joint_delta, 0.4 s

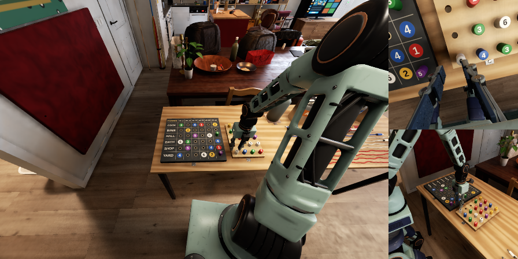R joints 24 32 20 123 -22 29 4, 427 -46 897, 0 0 -100, 15 -99 0, 36. Torso joints 404. Base. Camera -4 144 1536, 64 8 -77, 12 -99 0

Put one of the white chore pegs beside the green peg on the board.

R502563475484450456520500 B500500500
